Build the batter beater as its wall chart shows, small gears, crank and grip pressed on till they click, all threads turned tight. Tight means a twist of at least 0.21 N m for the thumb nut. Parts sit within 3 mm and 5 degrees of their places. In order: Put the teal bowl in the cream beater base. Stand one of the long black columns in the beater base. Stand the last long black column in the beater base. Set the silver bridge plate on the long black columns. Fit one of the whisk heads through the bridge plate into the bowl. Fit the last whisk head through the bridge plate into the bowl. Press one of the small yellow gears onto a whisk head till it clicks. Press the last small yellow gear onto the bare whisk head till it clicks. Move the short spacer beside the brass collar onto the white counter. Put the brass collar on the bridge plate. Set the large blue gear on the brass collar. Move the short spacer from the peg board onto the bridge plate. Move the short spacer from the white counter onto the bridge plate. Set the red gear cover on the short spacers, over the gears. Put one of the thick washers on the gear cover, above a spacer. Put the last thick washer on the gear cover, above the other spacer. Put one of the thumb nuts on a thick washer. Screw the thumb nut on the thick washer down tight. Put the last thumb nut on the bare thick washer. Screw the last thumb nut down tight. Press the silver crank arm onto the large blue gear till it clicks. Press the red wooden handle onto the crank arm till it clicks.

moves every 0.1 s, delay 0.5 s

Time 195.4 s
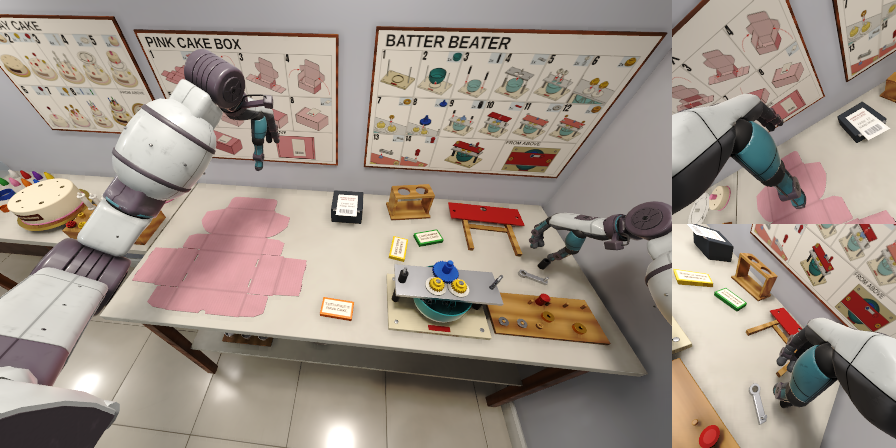C548 R667668365499600499474501597030t521533653i534583655m509583654e652617233 L455607412500600500487500401119t521513652i530370654m506370654e388611309

R499509501500500499500
R499505501
hold
hold
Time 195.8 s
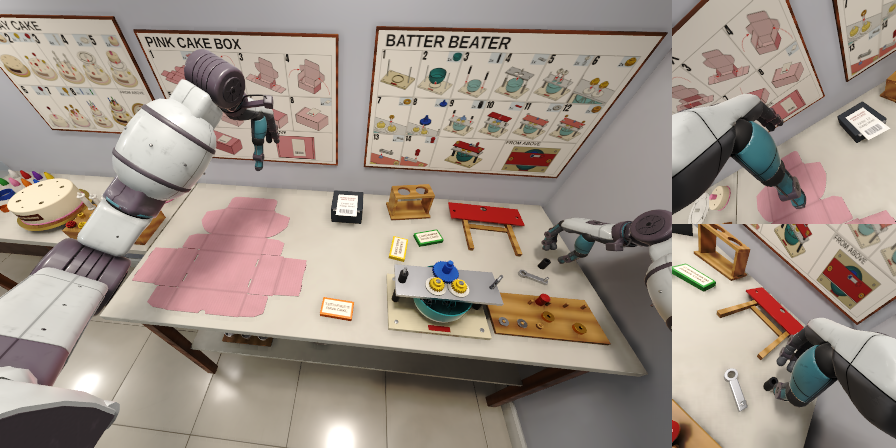C548 R678675368499600500485500599030t521533653i534583655m509583654e650618237 L455607412500600500487500401119t521513652i530370654m506370654e388611309

hold
hold
hold
hold
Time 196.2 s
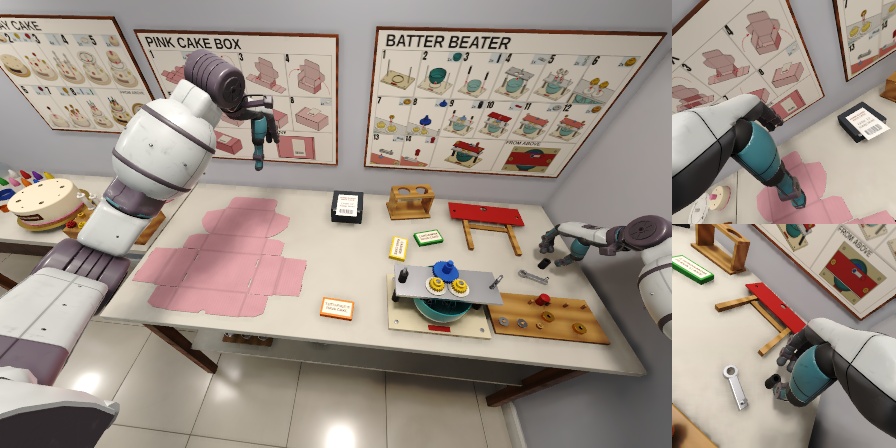C548 R678679368500600500485500599030t521533653i534583655m509583654e650619237 L455607412500600500487500401119t521513652i530370654m506370654e388611309

R500507499
R499514499
R499518499500501500500
R500516500
R500512500
R500509500
R500505500
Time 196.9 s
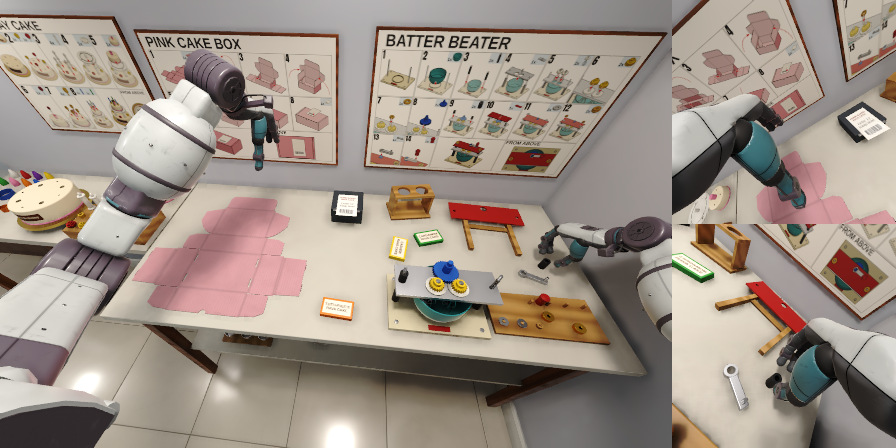C548 R678682368500600500485500599030t521533653i534583655m509583654e649620237 L455607412500600500487500401119t521513652i530370654m506370654e388611309

hold
hold
Rt500503500i500496500m500497500
Rt500505500i500495500m500495500
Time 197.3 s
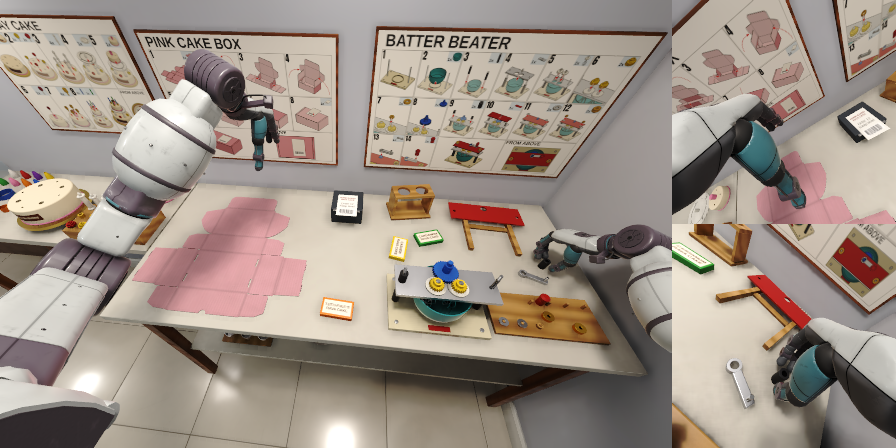C548 R678687368500600500486500599030t521533653i534583655m509583654e647622238 L455607412500600500487500401119t521513652i530370654m506370654e388611309

Ri500495500
Rt500504500i500495500m500495500
Rt500504500i500495500m500495500
Ri500495500m500495500
Rt500504500i500494500m500495500
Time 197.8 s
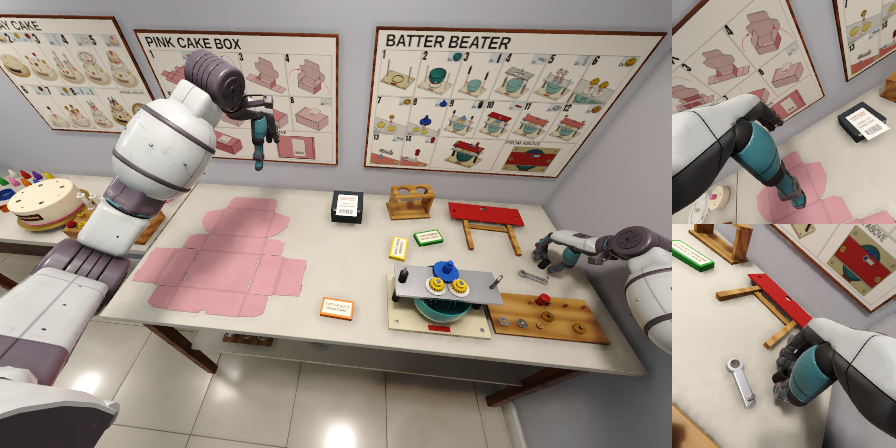C548 R678687368500600500486500599025t521535653i534580655m509580654e647622238 L455607412500600500487500401119t521513652i530370654m506370654e388611309

Rt500499500i500499500m500495500
Rt501502499i499498499m500499499
Rt501508498i499497498m500498498
Rt501512497i499495498m500498498
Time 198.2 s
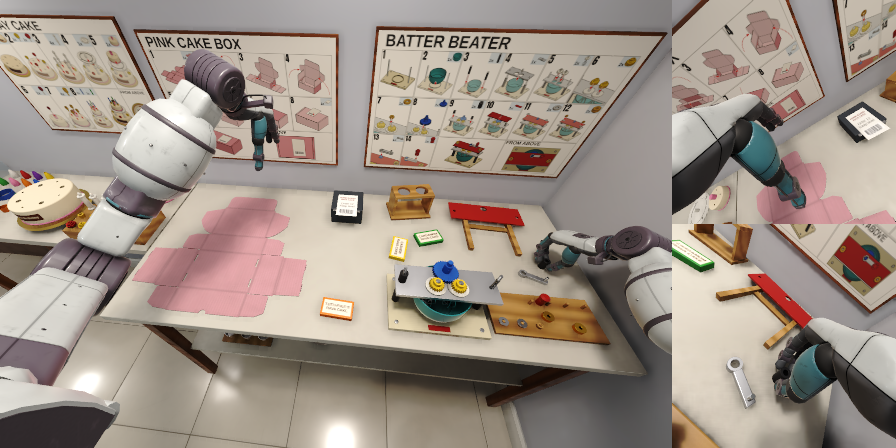C548 R678687368500600500486500599014t521540653i534575655m509574655e647622238 L455607412500600500487500401119t521513652i530370654m506370654e388611309

Rm500497499
Rm500496499
hold
Rm500495498
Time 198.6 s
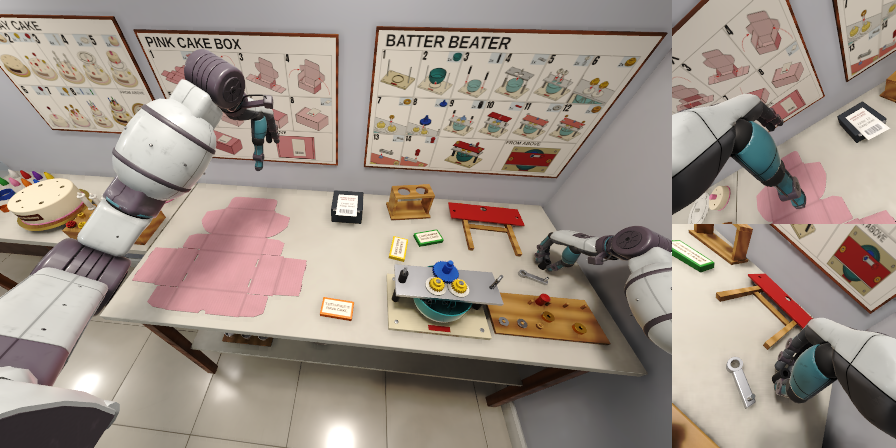C548 R678687368500600500486500599012t521540653i534573654m509572654e647622238 L455607412500600500487500401119t521513652i530370654m506370654e388611309

Ri499494499
Rt501510497
R499495500
R498487499500499500500
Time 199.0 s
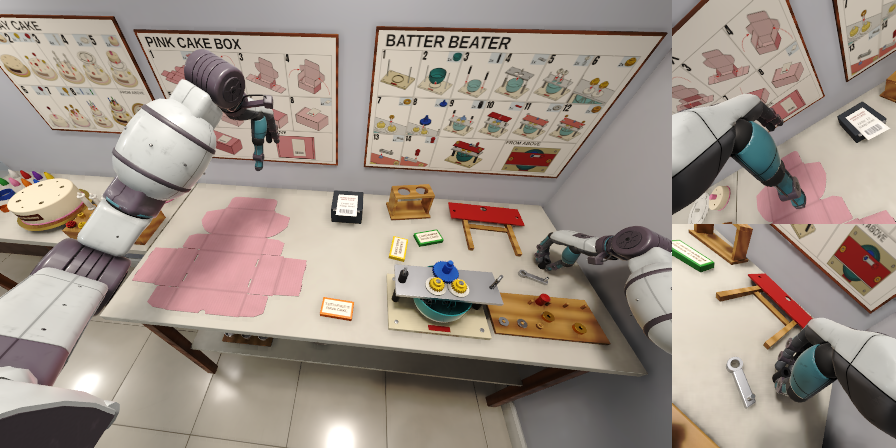C548 R678687368500600500486500599011t521541653i534573654m509572655e647622238 L455607412500600500487500401119t521513652i530370654m506370654e388611309

R493479496500497500500t501511497
R484475491500493500500
R474473486500489500500m499495497
R466471482500485500500t501512496i498493497m499494497
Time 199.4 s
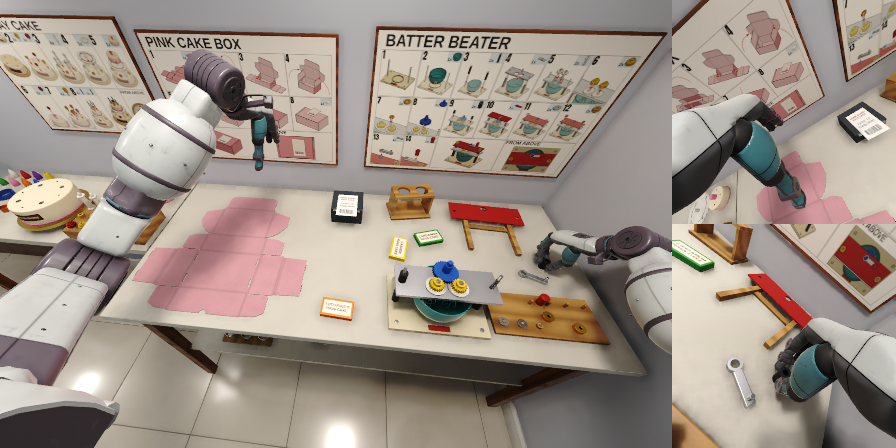C548 R678687368500600500486500599011t521541653i534572655m509572654e647622238 L455607412500600500487500401119t521513652i530370654m506370654e388611309

R461471479499483500500
R459471478499483501500
R459471479499482501500
R459471479499482502500
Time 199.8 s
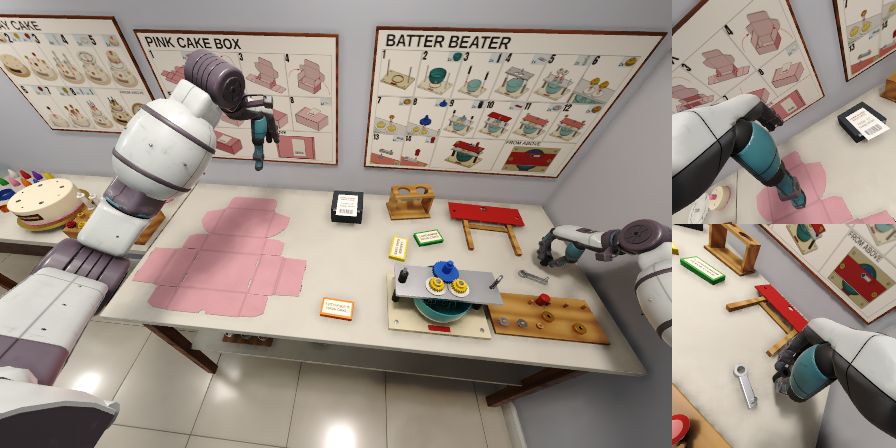C548 R672677365501600501476500597010t521541653i534572655m509572654e651619232 L455607412500600500487500401119t521513652i530370654m506370654e388611309

R459471479499483502500
R459471479499483501500
R459471478499482501500
R459471479499482501500
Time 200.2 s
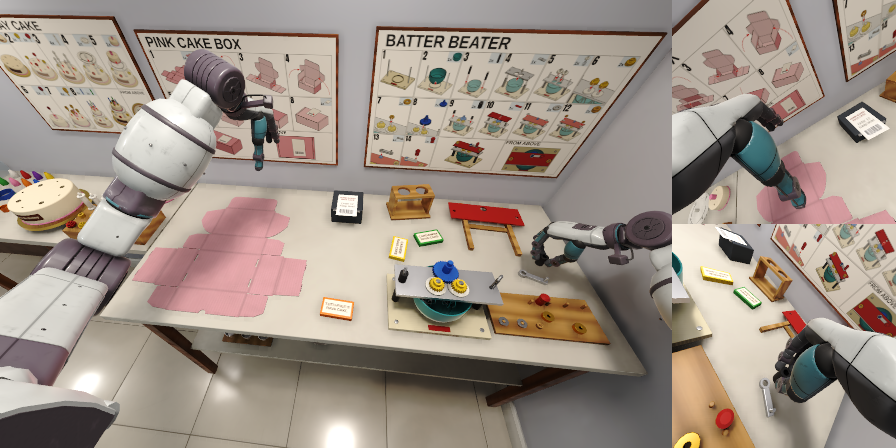C548 R655665356502600501453500588010t521542652i534572654m508572654e655615224 L455607412500600500487500401119t521513652i530370654m506370654e388611309

R459471479499482501500
R459471479499483501500
R460471479499483502500
R460471479499483501500
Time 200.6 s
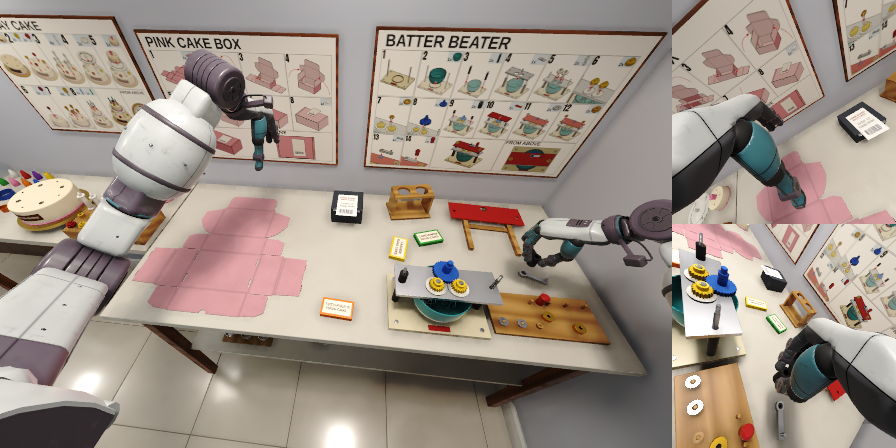C548 R637653347502600501433501574010t521542652i534572654m508572654e658610219 L455607412500600500487500401119t521513652i530370654m506370654e388611309

R464476481499484501500
R470484484499487501500
R480496490499491501500
R489506495499495501500
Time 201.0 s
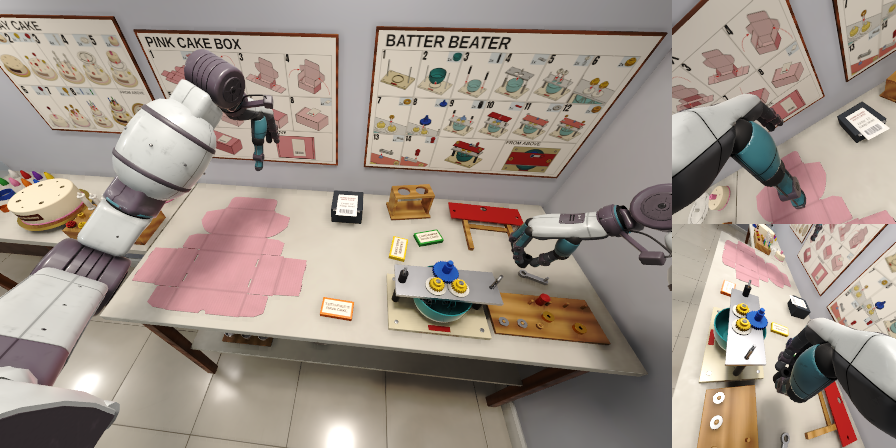C548 R620640338501600501417501555010t521542652i534572654m508572654e660607219 L455607412500600500487500401119t521513652i530370654m506370654e388611309

R496512499
R499511500
R500506500
hold
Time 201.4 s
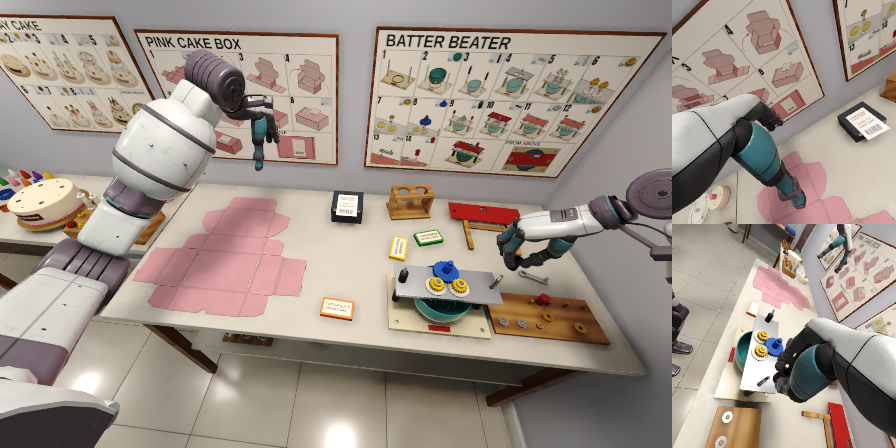C548 R608634332501600501408501538010t521542652i534572654m508572654e661605221 L455607412500600500487500401119t521513652i530370654m506370654e388611309

hold
hold
hold
hold
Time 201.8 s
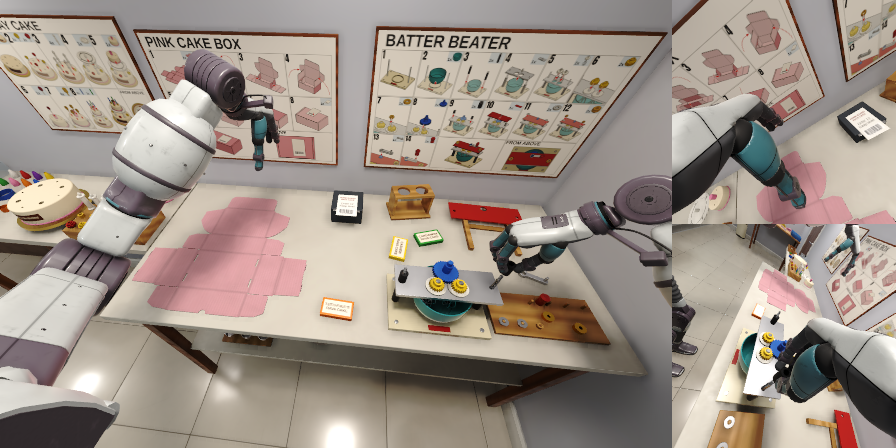C548 R606638331500600500407500537010t521542652i534572654m508572654e660607220 L455607412500600500487500401119t521513652i530370654m506370654e388611309

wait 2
R501503500499500502500
R502507501499500503500
R502510501499500503500
R501509500499500502500
R500508500
R500506500
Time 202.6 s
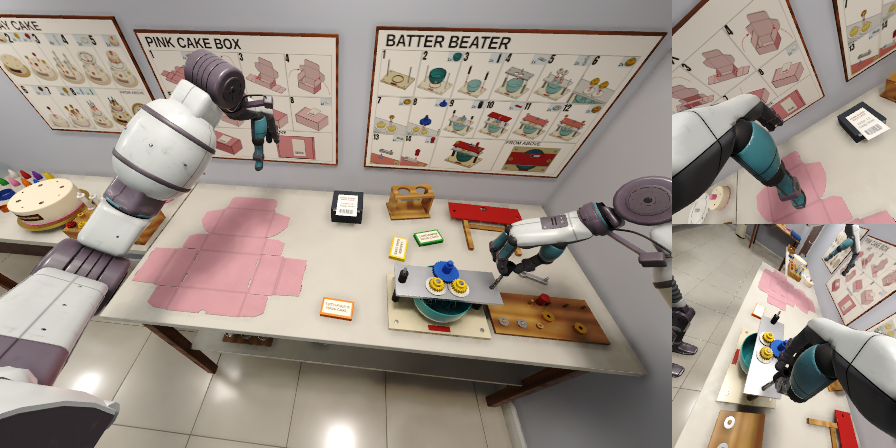C548 R607638331500600500407500537010t521542652i534572654m508572654e660607220 L455607412500600500487500401119t521513652i530370654m506370654e388611309

hold
R500501500
hold
hold
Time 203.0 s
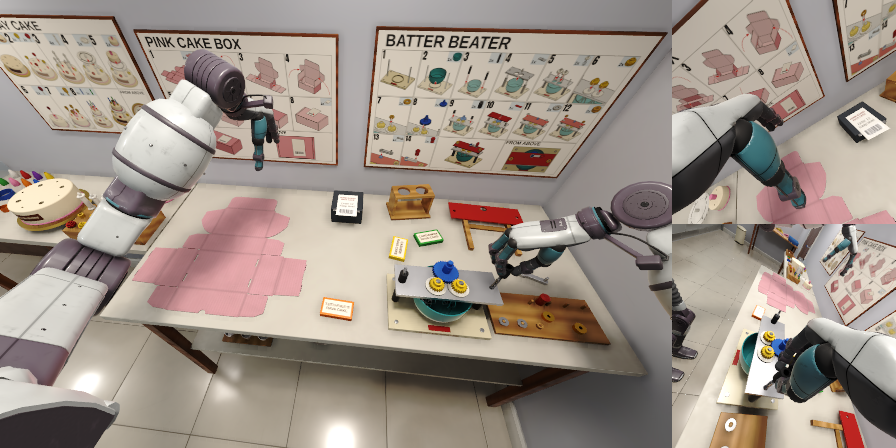C548 R607641331496600498407497537010t521542652i534572654m508572654e659609220 L455607412500600500487500401119t521513652i530370654m506370654e388611309

R500508500
R500517500
R500523499
R500522500
R500519500
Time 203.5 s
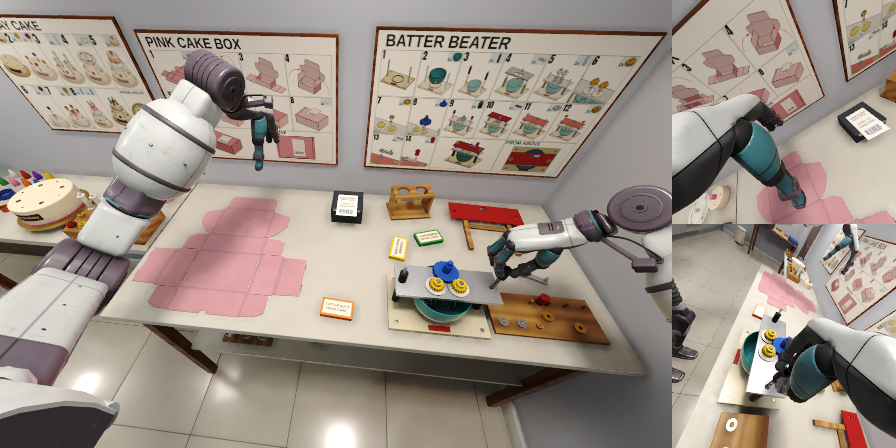C548 R607643331496600498407497537010t521542652i534572654m508572654e659610220 L455607412500600500487500401119t521513652i530370654m506370654e388611309

R500515500
R500510500
R500507500t501509498i499495499m500496499
R500504500t500503499i500498499m500499499
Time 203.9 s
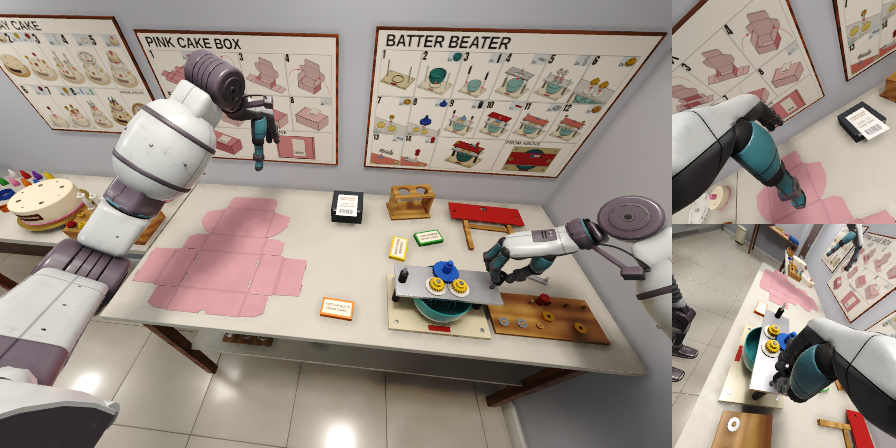C548 R607651331496600498407497537010t521542652i534572654m508572654e657613219 L455607412500600500487500401119t521513652i530370654m506370654e388611309

Rt500499500i500500499m500500499
Ri500501500m500501500
Rm500501500
Rt500499500i500501500m500501500
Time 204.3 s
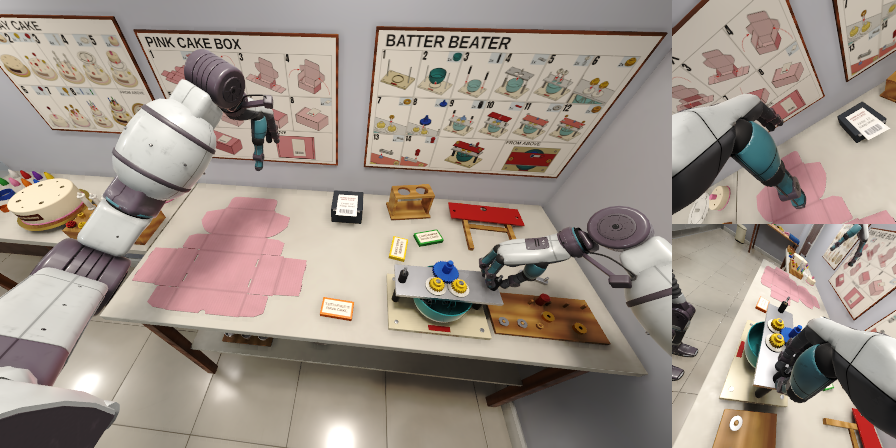C548 R607656331496600498407497537010t521542652i534573655m508572654e656614218 L455607412500600500487500401119t521513652i530370654m506370654e388611309

Rt500497500i500503500m500503500
Rt500492500i500509500m500510500
Ri500509500
Rt501496501i500505500m500506501
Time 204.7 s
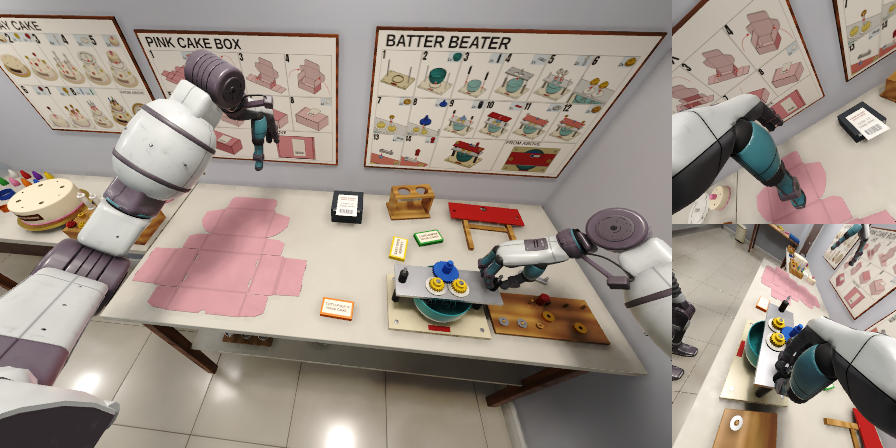C548 R607656331496600498407497537014t521540653i534574655m508573654e656614218 L455607412500600500487500401119t521513652i530370654m506370654e388611309

Rt501500501
hold
Rt500501500m501500500
hold
hold
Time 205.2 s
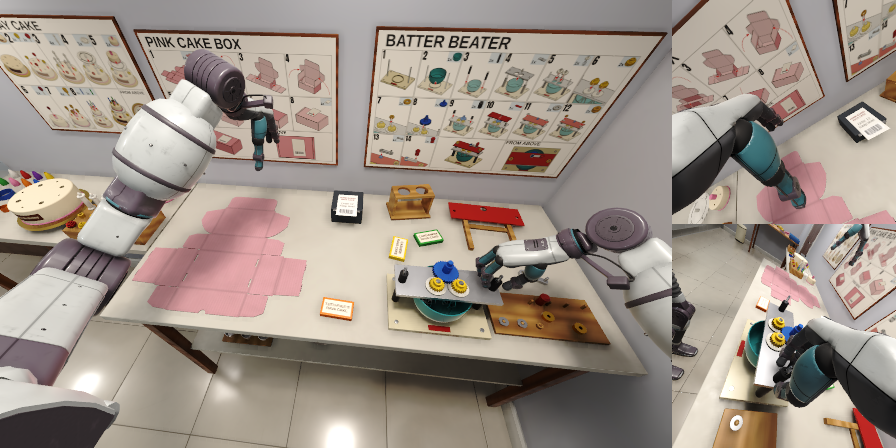C548 R607656331496600498407497537030t521532653i534583655m508583654e656614218 L455607412500600500487500401119t521513652i530370654m506370654e388611309

R500490500
R500479500t500498500i500501500m500501500
R500464500t500495500i500505500m500505500
R499454499t500492500i500508500m500508500
R500446500t500490500i500510500m500510500
R500444500t500489500i500511500m500511500
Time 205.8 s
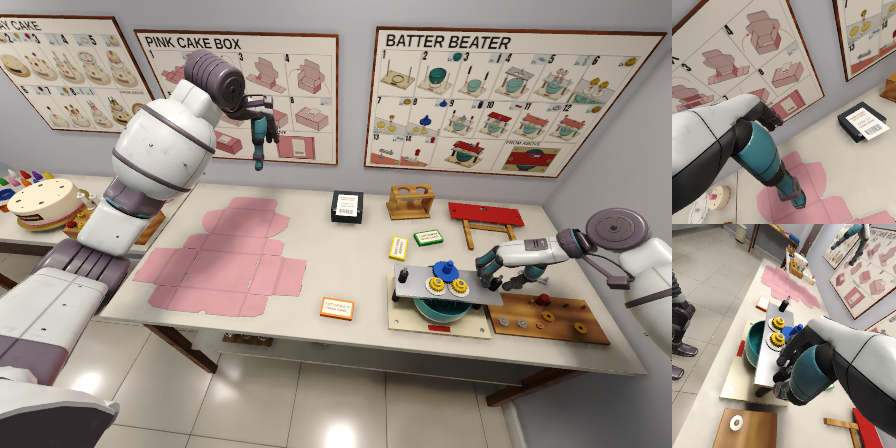C548 R607656331496600498407497537029t521533653i534583655m509583655e656614218 L455607412500600500487500401119t521513652i530370654m506370654e388611309

R500444501t500489500i500511500m500511500
R501445503500501501500t500489500i500511500m500511500
R507453515500506500500t500489500i500511500m500511500
R513466528500511500500t500488500i500511500m500511500
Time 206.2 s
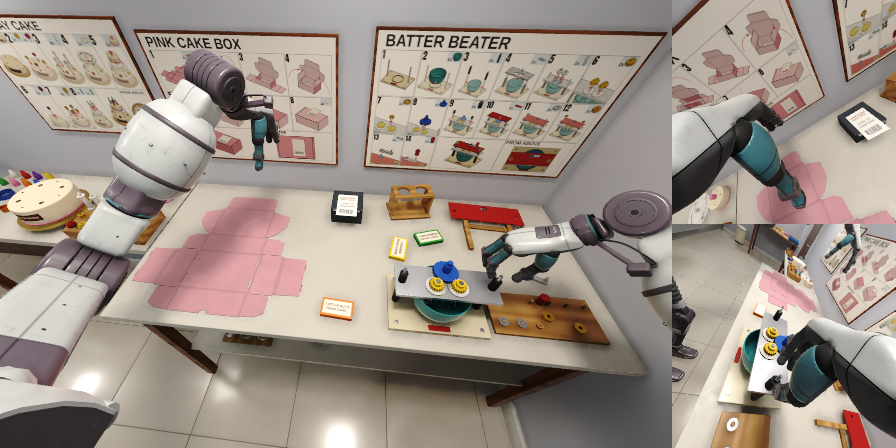C548 R607640331497600499407497537041t521527653i534589655m509589655e660607221 L455607412500600500487500401119t521513652i530370654m506370654e388611309

R518489539499515500500t500488500i500511500m500511500
R520510545500518500500t500488500i500511500m500511500
R521523547501519500500
R522525547501519499500
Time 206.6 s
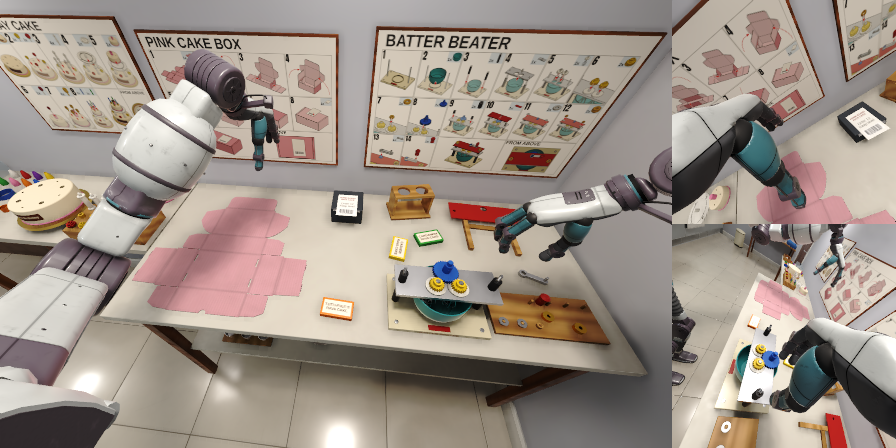C548 R608616332496600499408497539069t521514654i534603655m510603655e663600227 L455607412500600500487500401119t521513652i530370654m506370654e388611309

R521526546501519499500
R521526546501519498500
R521528546501519498500
R521527547502519498500
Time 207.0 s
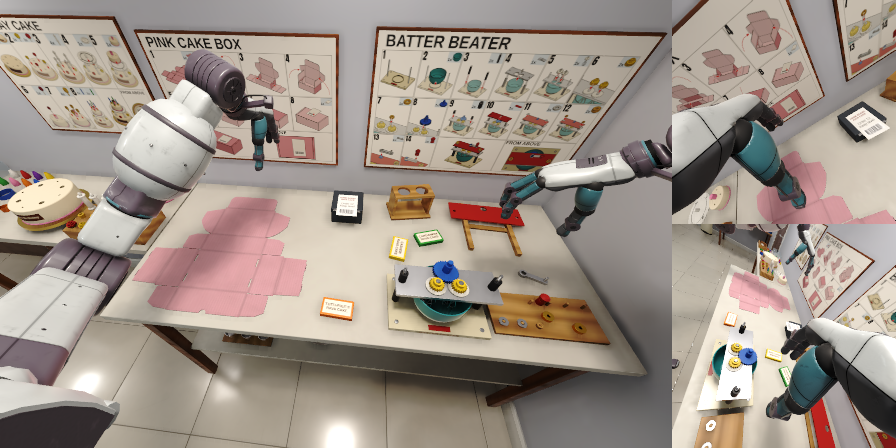C548 R615613349496600498419498559099t521499654i534617655m510617655e660602237 L455607412500600500487500401119t521513652i530370654m506370654e388611309

R521528547502519498500
R521527547502519498500
R520528546501519498500
R521527546501519498500
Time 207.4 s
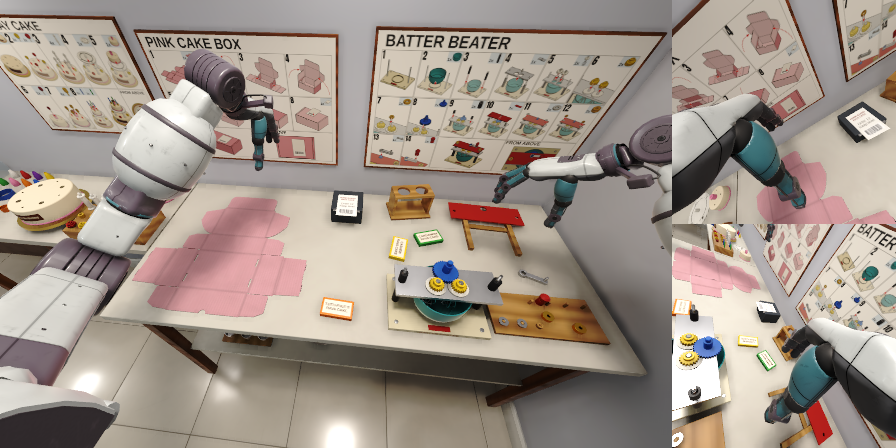C548 R624624368497600499438499578103t521496654i534619655m510619655e655606247 L455607412500600500488500401119t521513652i530370654m506370654e388611309

R521527546501519498500
R521527547501519498500
R520528547501519498500
R520529546501518498500
